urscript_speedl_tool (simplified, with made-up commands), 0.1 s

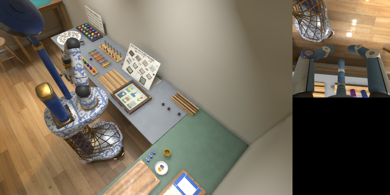R -724 1279 1138, -10 99 -12, -32 9 94, 40, tips 0 -28 146, 24 14 146, -24 14 146. Base. Camera 2186, 0 81 59, 100 0 0

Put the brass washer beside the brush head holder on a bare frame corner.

speedl(in_tool([0.000, 0.000, 0.000, 0.00, 0.00, 0.00]), a=5)
rq_move(183)
set_thumb([0.000, 0.000, 0.000])
set_index([0.000, 0.000, 0.000])
set_middle([0.000, 0.000, 0.000])
set_base([-0.024, 0.178, 0.00])
